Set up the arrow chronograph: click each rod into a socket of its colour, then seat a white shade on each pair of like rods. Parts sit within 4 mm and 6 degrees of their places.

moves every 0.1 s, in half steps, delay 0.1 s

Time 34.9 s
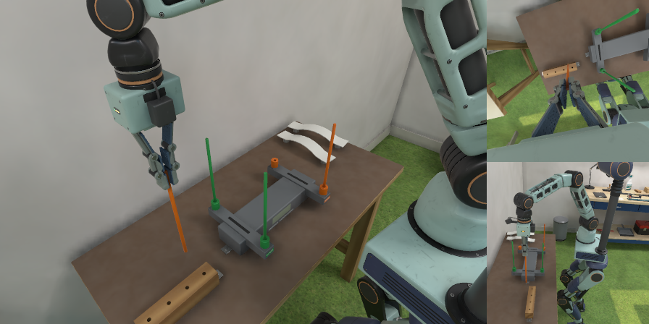C538 R460585357499600500572501569007e549500358

R555502588
R555500588
R555500588
R556500590
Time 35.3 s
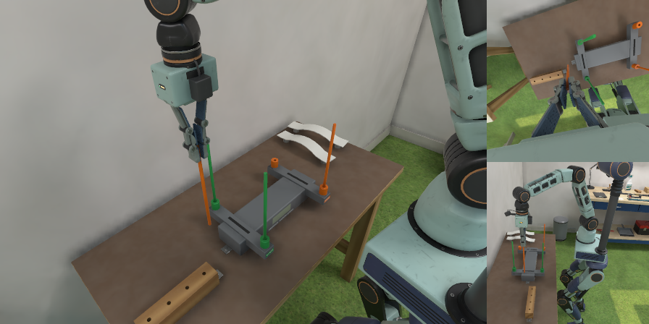C538 R474585379499600500572501569007e559496362

R556500590
R555502588
R555502588
R555500588
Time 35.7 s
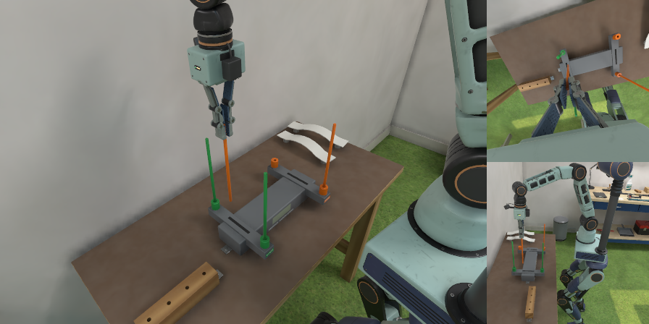C538 R487585399499600500572501569007e565494365

R556500590
R555502588
R555502591
R555500591
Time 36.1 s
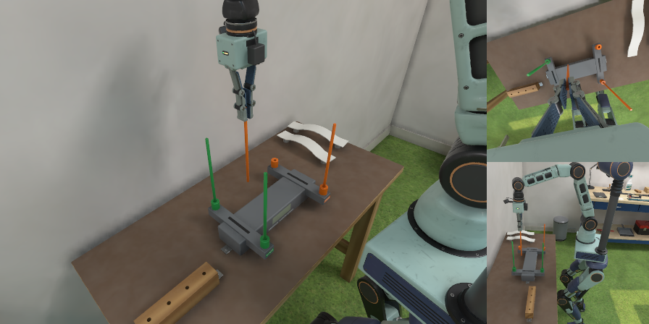C538 R499585418500600500572500569007e569494369

R555500588500500500500
R552502584
R543500568
R531502549
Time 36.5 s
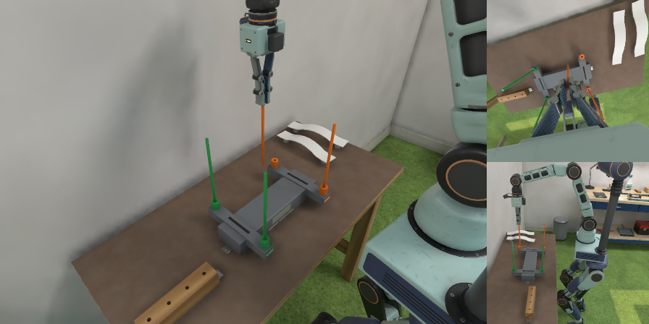C538 R511586438499600500572501569007e570495376

R519500529
R508500514
hold
R501500502
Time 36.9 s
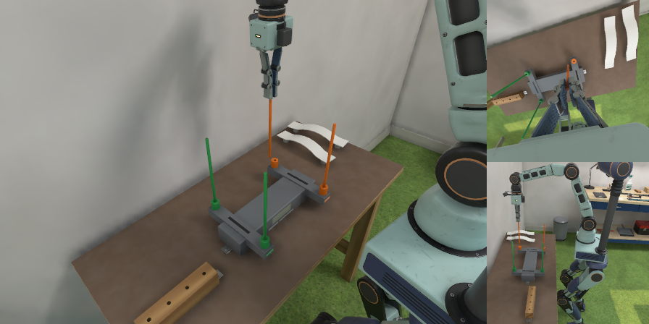C538 R515586445500600500572500569007e570497379

hold
hold
hold
R509504513
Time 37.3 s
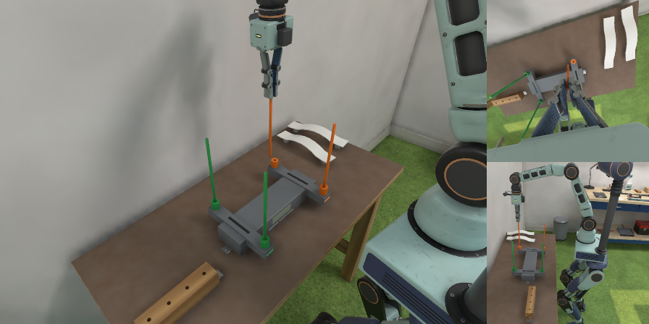C538 R516586445500600500572500569007e570497379

R520508527
R523518531
R519526523
R510532510
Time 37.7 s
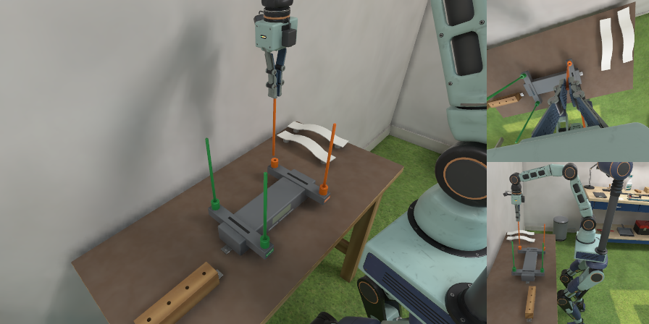C538 R519589450500600500572500569007e571497381

R502536503
R500540500
R500540500
R500538500
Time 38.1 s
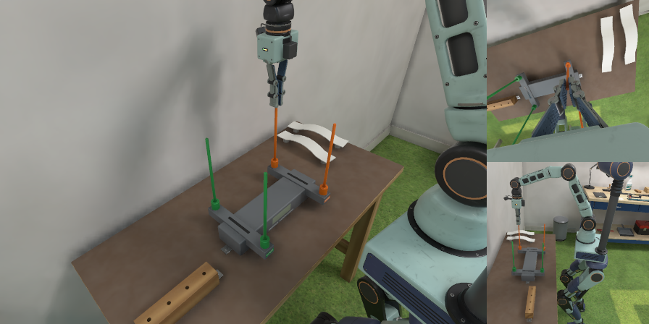C538 R520597451500600500572500569007e570499384

R500536500
R500522500
hold
hold
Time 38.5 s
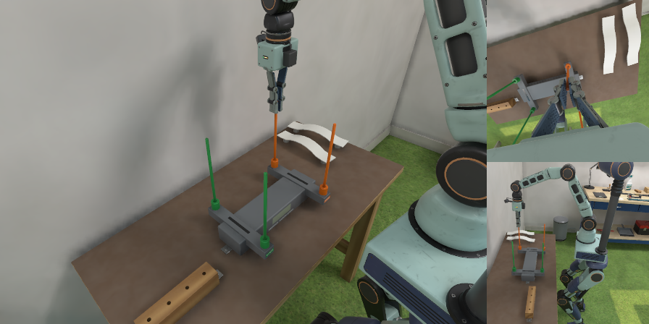C538 R520601451499600501572500569007e569499385

hold
R500506500
R500498500
R500496500
hold
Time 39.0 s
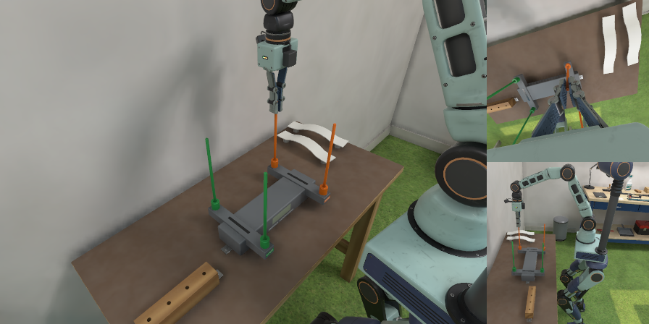C538 R520601451500600500572500569007e569500385

hold
R500496500500500500519
hold
hold
hold
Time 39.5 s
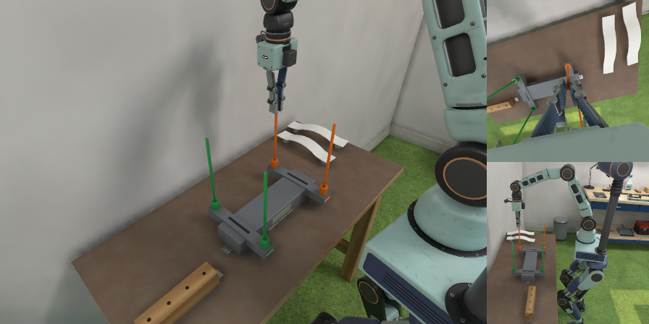C538 R520600451500600500572500569015e569499385

hold
hold
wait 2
R500470500500500500540
R501438502500500500540
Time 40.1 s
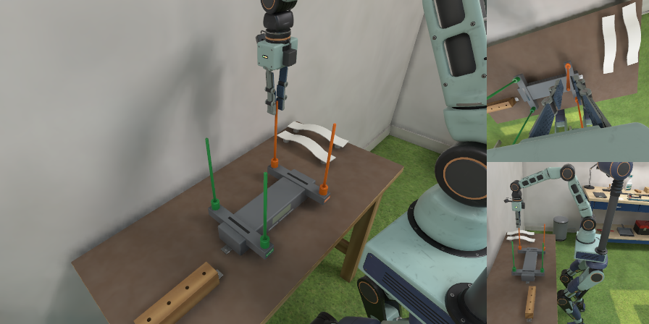C538 R520600451500600500572500569026e569499385

R508422507500500500540
R516434518500500500540
R535472544500502500531
R553512565
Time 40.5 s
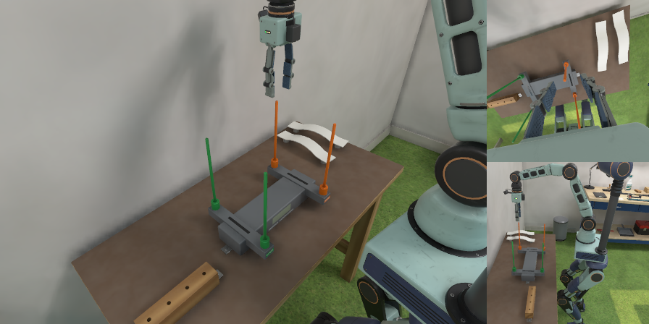C538 R523585454500600501572500569068e571498382

R564532577497504500500
R563536575500504500500
R554552567500504500500
R545572554
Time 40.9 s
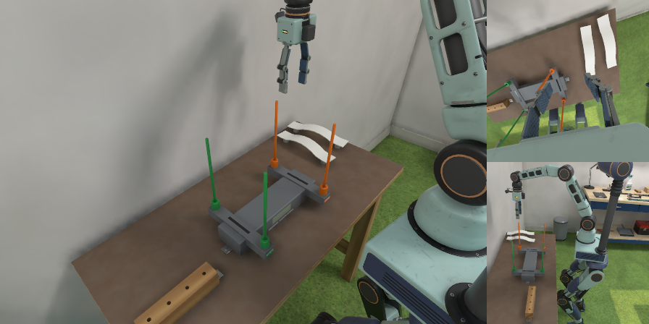C538 R536592470500600500574500567078e573502391

R538590544502502499500
R533596538503504500500
R527596533
R525596531
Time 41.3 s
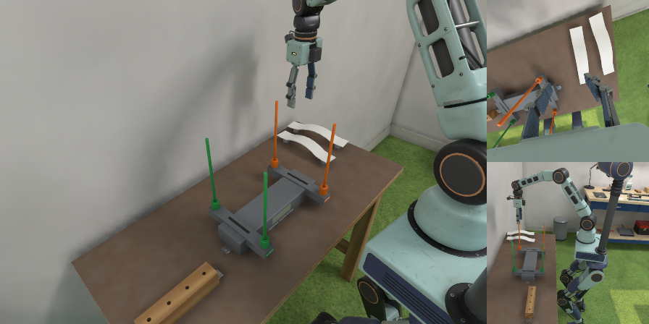C538 R544611479500600500576500565078e573509402

R523598528502502499500
R523600528502504499500
R523598528
R523594528501502502500
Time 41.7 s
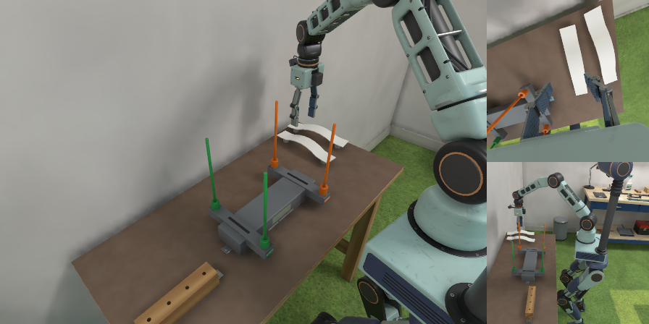C538 R549633486501600500577500564078e572518411

R519576523501502502500
R513556515
R506530508
R504514505502502499500
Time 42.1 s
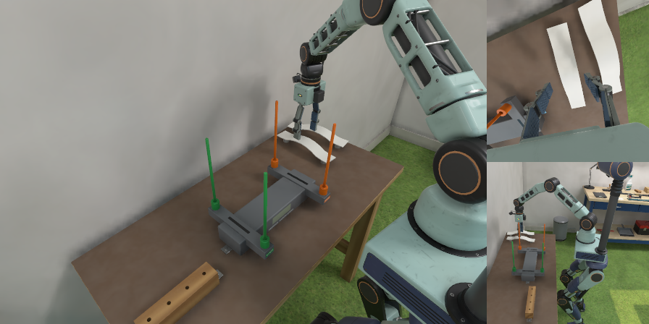C538 R553647490500600499577500564078e572528420

hold
hold
R500500500
hold
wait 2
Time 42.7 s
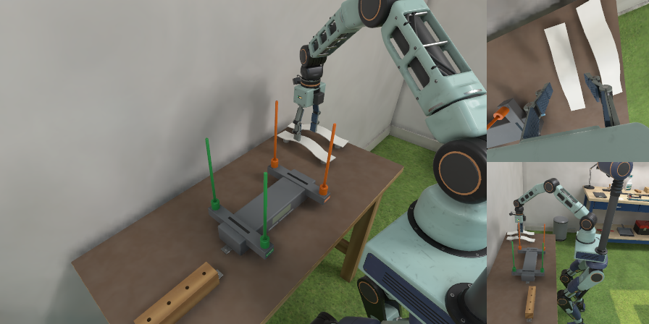C538 R553649490500600500578499563078e572529420

R502516499
R503534500
R501542502
R501536502
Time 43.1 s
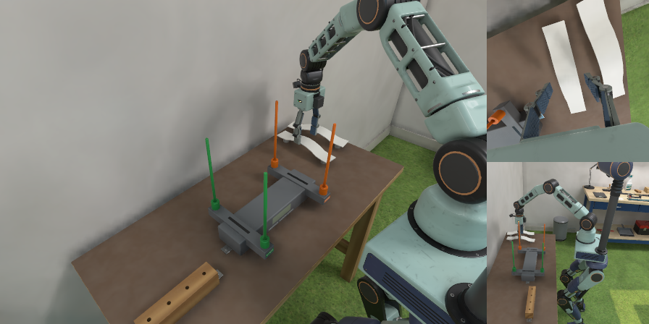C538 R553654491501600500578500563078e572531421

R500522500
R500512500
hold
R500502500
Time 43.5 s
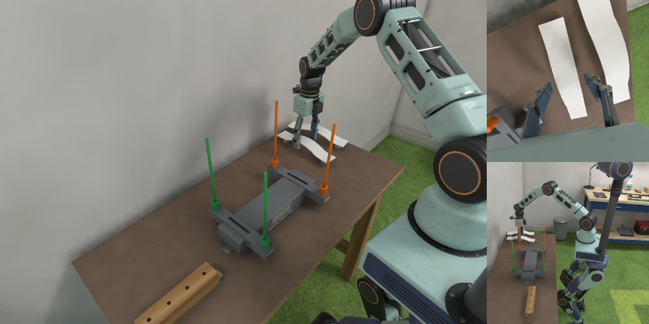C538 R553658491501600500578500563078e571534423

hold
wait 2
R500500500500500500467
hold
hold
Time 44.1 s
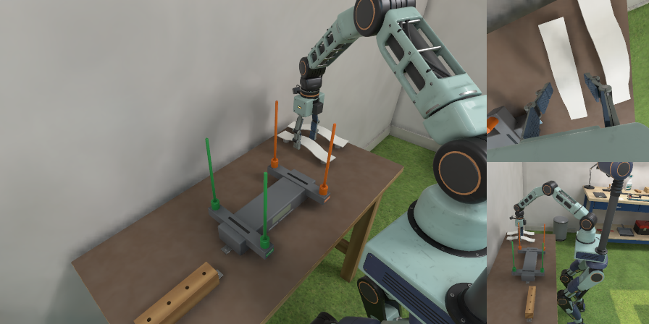C538 R553658491501600500578499563073e571534423

hold
hold
hold
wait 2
R499468498
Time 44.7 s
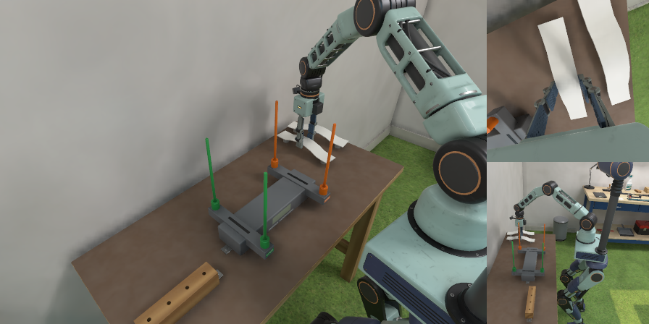C538 R553658491501600500578499563049e571534423

R498434494
R493406488
R492398479498498501500
R487396469
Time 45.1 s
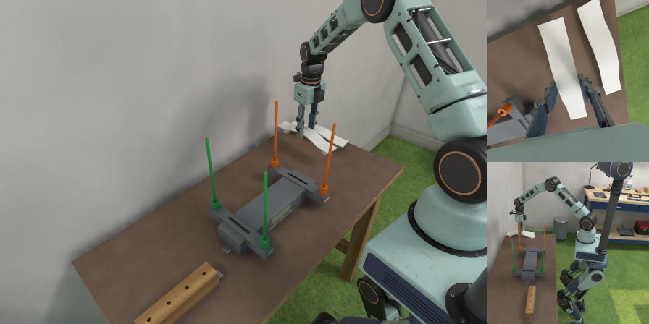C538 R552643489500600501578499563049e572527419

R483398460
R476404451499498498500
R475406446
R476408443
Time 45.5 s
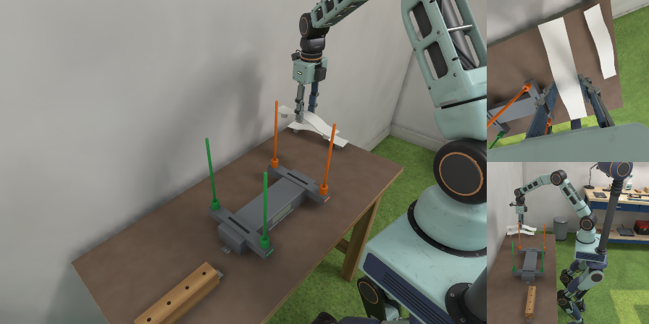C538 R548621479500600501577500564049e573513407

R474410442498498501500
R473410440
R473410440499498498500
R473412440499498498500
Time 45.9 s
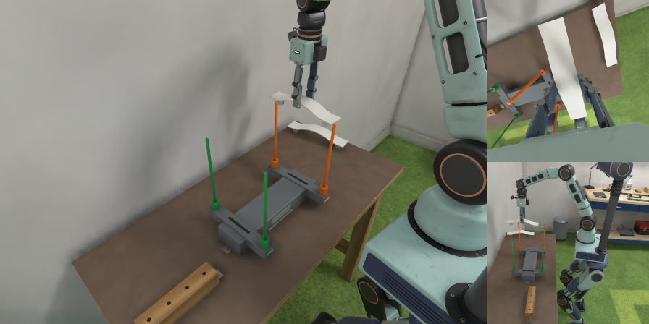C538 R543601467500600501576500565049e575502392

R472414439497498500500
R469418434497498500500
R467426428500498500500
R462440418500496500500
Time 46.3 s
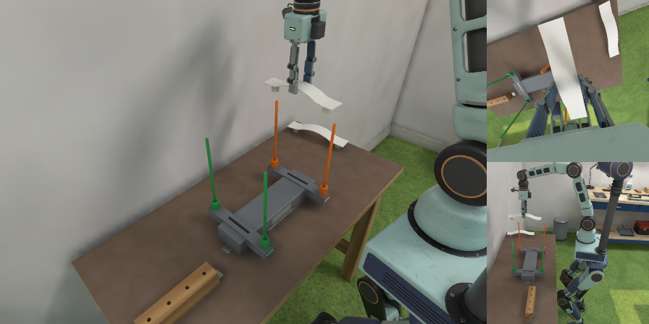C538 R536583453500600500575500566049e578495379

R462450411
R458466406
R455482402497498500500
R456496400
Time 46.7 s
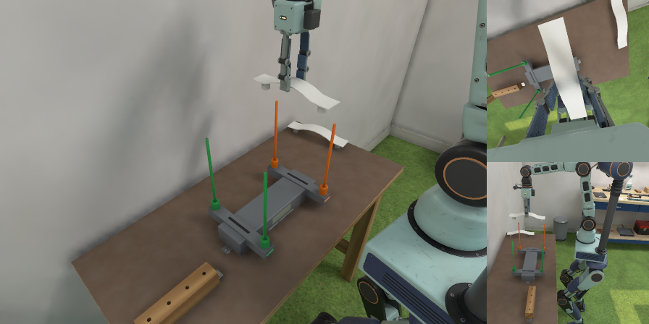C538 R527574433500600501574500567049e582490366

R456506400
R458512402500498500500
R457512408
R465510422498498501500
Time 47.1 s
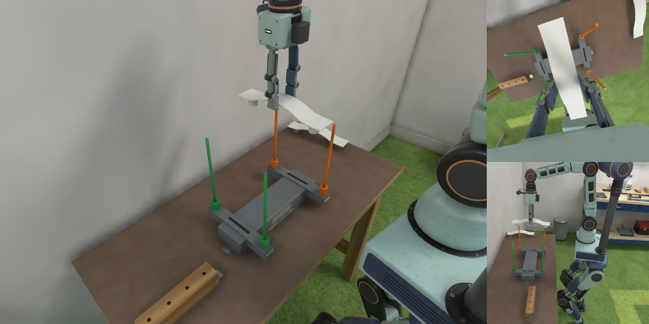C538 R518575411500600501573499568049e585488357

R474508442
R485506466
R492502486
hold
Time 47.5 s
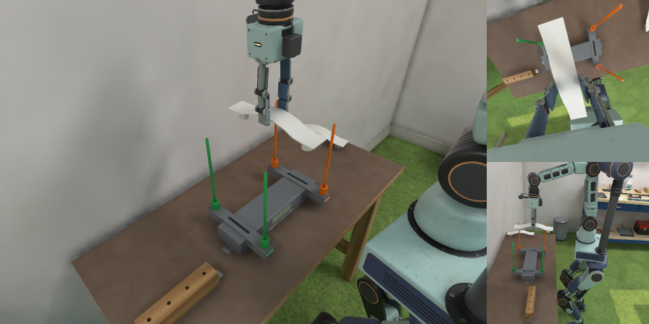C538 R513577400500600500573500569049e586488354

R499500498
hold
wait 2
R476500488
R449500475
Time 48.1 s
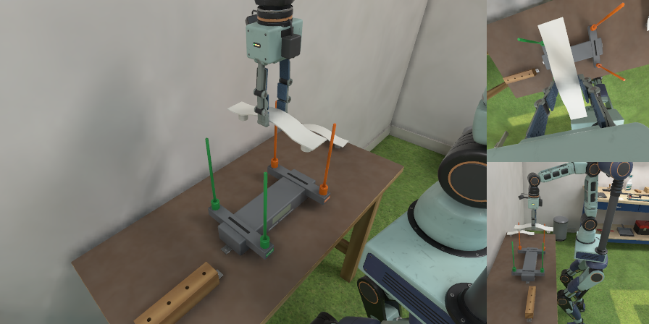C538 R513577400500600500573500569049e585488354

R427500465502498499500
R419500461
R426504463
R441510471
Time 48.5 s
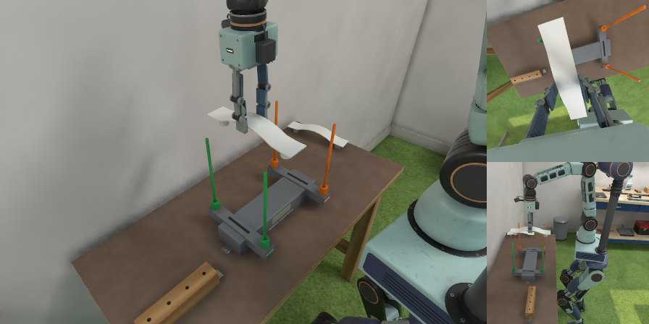C538 R499577393501600500572499569049e577490358

R464520482
R484530492
R497534500
R501532502
